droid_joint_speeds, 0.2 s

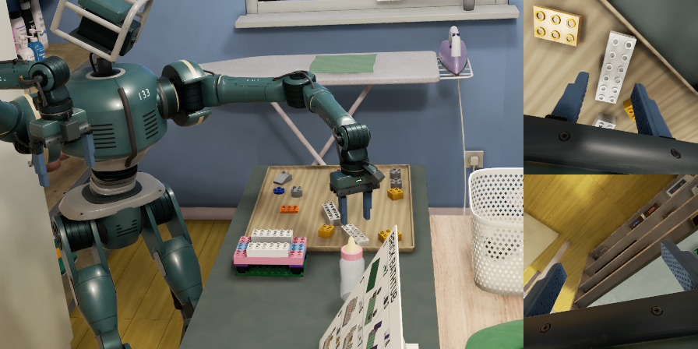R joints -31 139 51 93 130 -94 18, 433 -250 326, 1 0 -100, -35 94 -1, 110. L joints 94 46 -103 60 -82 83 1, 573 386 68, 0 -1 -100, -21 -98 1, 50. Torso joints 367. Base. Camera 1961 -648 945, -80 45 -40, 52 85 -7

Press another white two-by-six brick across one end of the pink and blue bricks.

[0.00, 0.00, 0.00, -0.01, 0.00, 0.00, 0.00, 0.00, -0.08, -0.02, -0.01, 0.02, -0.05, -0.11, 0.00, 0.54, 0.000, 0.000, 0.000, 0.00]
